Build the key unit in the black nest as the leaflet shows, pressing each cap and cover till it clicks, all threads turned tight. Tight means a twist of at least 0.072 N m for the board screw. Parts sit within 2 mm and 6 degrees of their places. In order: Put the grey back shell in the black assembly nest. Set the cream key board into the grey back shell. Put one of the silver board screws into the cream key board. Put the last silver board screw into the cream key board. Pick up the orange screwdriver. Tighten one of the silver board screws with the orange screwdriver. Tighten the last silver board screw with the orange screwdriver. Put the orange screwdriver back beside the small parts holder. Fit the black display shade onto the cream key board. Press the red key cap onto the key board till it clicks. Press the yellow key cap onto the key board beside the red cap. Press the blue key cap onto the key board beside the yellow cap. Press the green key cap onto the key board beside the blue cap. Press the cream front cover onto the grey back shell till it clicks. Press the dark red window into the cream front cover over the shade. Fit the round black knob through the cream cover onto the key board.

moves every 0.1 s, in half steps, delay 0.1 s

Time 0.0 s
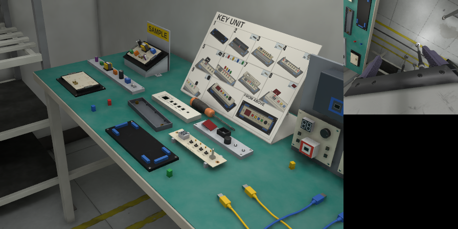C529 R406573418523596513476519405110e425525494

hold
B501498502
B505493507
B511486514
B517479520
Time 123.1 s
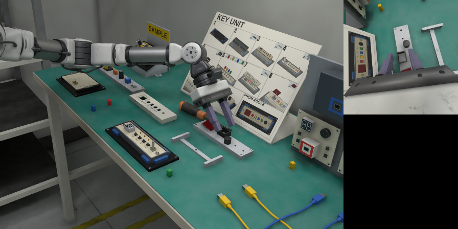C529 R547640482540574446420500440042e435606529

hold
R498502499
R498500499500500500494
R500500500
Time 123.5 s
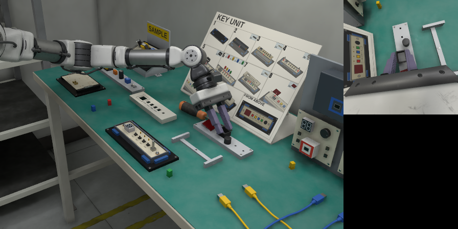C529 R546641481540574446420500440025e435607529

hold
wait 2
R500488500
R497476501
R483466500
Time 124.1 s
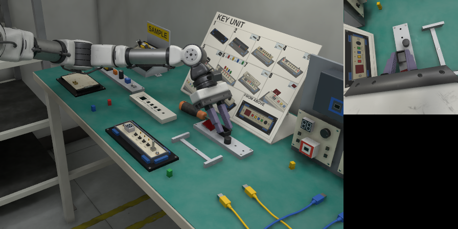C529 R546639481540574446420500440025e435606530

R466466501
R442476499e452510518
R423490499
R408498500
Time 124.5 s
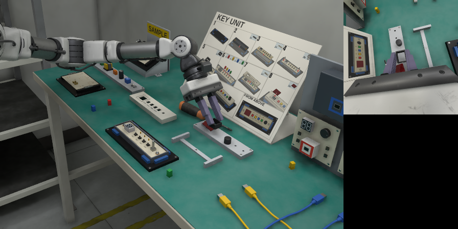C529 R535634481540574447420501440025e425607534

R398500501
R393500500497502501500
R392500499
R392500499
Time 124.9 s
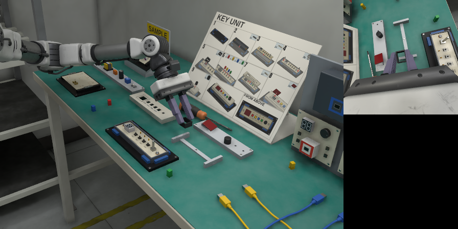C529 R513634481541574446420500440025e405612537

R395500498
R395500498e400518487
R396502499
R412500501
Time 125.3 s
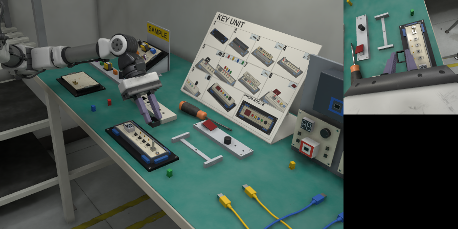C529 R490634481541574446420500440025e383615534

R430500500
R454506500
R476510500500502500500
hold
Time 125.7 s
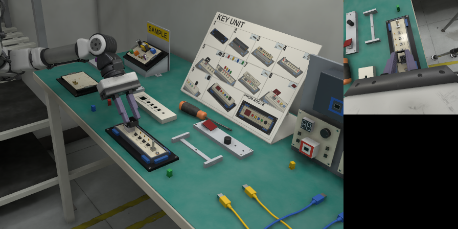C529 R479635481540574446419500441025e371616531

hold
hold
R500500500
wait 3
R499502502
R495502504
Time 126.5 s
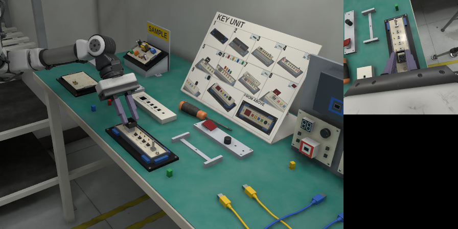C529 R479636481540574446419500441025e371616531

R494504505502498501500
R497508505
R499512502
R500512500
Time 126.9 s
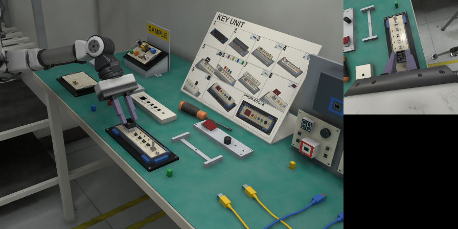C529 R478637482540575447420500440025e370616531

R500512500
R500512500
R500512500
R500510500
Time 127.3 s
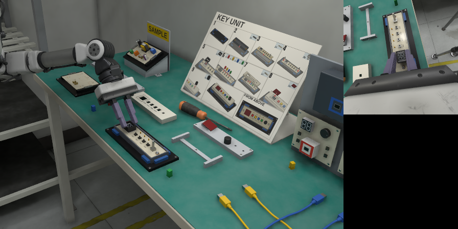C529 R478640482540575447420500440025e369617530

R500506500
hold
hold
R500502500499502502510
R501502498500502500506e504506498
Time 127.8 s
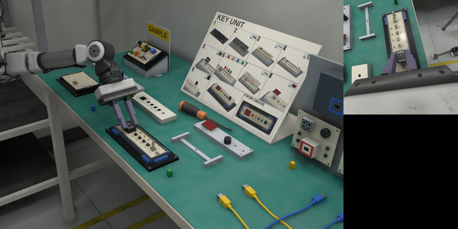C529 R478640482539574446419500441025e369617530

R501502498500500500500e502506497
Re502504497
hold
R500500500
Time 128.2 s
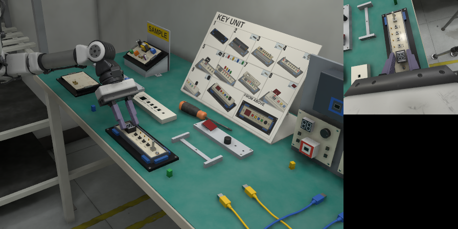C529 R479640482539574446419500441031e370618529

hold
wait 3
R500488500
R502478504500498500500
R507478515500488500500
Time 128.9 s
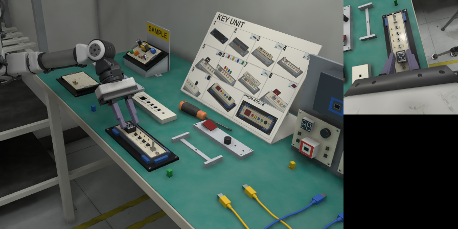C529 R479638482540575446420500440031e370617530

R513484531500476500500
R521492548502464501500
R526498561502454501500
R528502570502448501500e485510487
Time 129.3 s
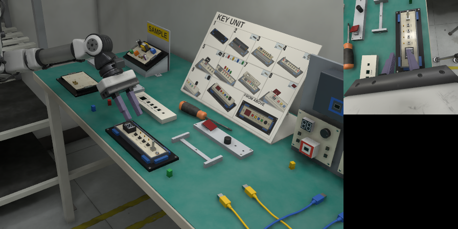C529 R483636491551575458437500422031e367616530

R528502572500448500500e490514486
R528500570500446500500e498514489
R525500570502446501500e503514492
R523500566501446503500e510516492
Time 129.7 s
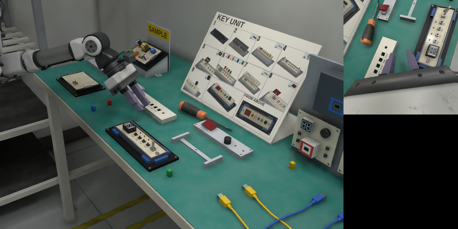C529 R488636507563576481472500404031e366619527

R520500562501446503500
R517502557502446501500
R514502551502446501497
R511500544502446501497
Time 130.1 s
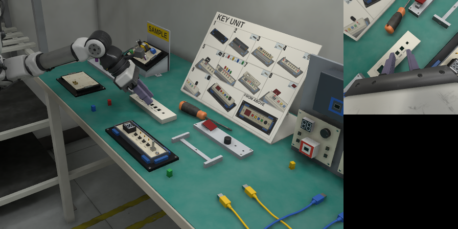C529 R492636519564576507511500401031e370623526

R507500539499446502500
R505500532499446502497
R499500526501446503500
R493500522502446501500
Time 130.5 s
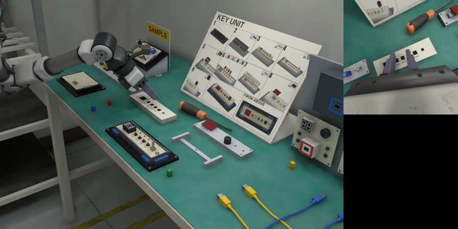C529 R492636527555577531549500413028e379627525

R483500518500446500500e538504504
R477500513499446502500e535480524
R470500511501446503500e534462535
R462502510501446503500e530458535
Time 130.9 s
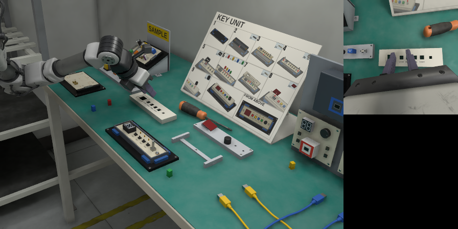C529 R488636530539578550579500439028e387624529

R456502508499446502500e525460531
R451500508499448502500e522462527
R448500506497450501500e517428543
R443502505497448501500e516376565
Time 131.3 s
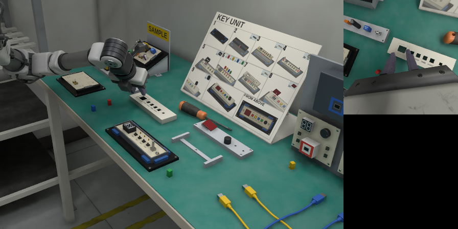C529 R478636531517578560596500473028e391613536

R435500506499446502500e522348563
R431500506499444502500e520362545
R430500503497444501500e516388526
R438500502497450501500e506418516
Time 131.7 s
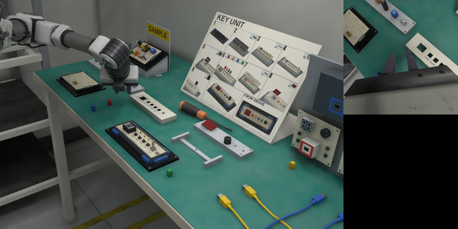C529 R464636532492578562599500513028e395585546

R448500501497458501500e505444506
R464502500497470501500e499462504
R478504500500482500500e501476503
R490504500500492500500
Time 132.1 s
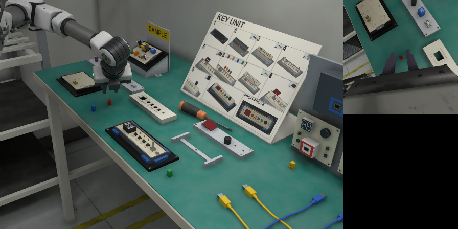C529 R456636532479579558594500535028e395576547

hold
R500502500
hold
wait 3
R501506498500502500500e504490501
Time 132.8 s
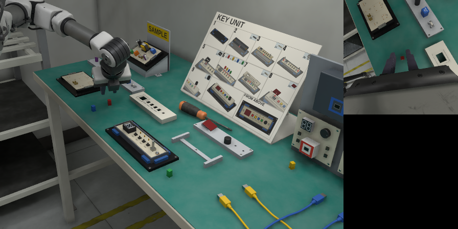C529 R455637532478579558593500536028e395576547

R501516496500506500500e506482502
R501526496500508500500e512476501
R502534497500506500500e519474501
R501530498500504500500e520476499
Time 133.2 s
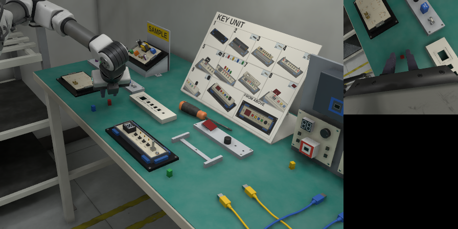C529 R456641531480579558595500532028e397571548

R500524500499502502472e514484500
R500512500e507492500
R500506500e502498501
hold
